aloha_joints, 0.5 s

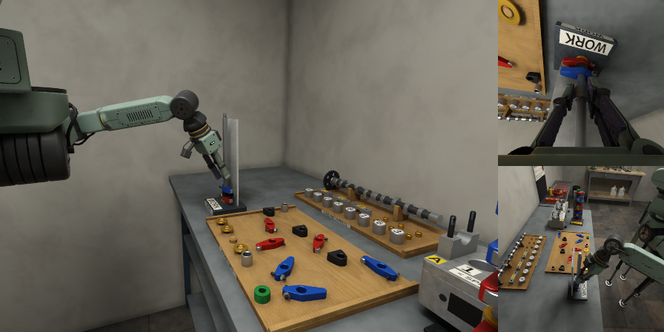R joints -73 92 77 127 100 78 135, 711 36 128, 48 -10 -87, 20 98 0, 22. Torso joints 618. Base. Camera 138 -583 327, 73 65 -21, 66 -75 0
[-1.268, 1.608, 1.335, 2.224, 1.753, 1.368, 2.359, 0.19, 0.618, 0.000, 0.000, 0.000]

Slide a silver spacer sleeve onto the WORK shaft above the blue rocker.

[-1.270, 1.581, 1.396, 2.236, 1.813, 1.338, 2.348, 0.31, 0.618, 0.000, 0.000, 0.000]
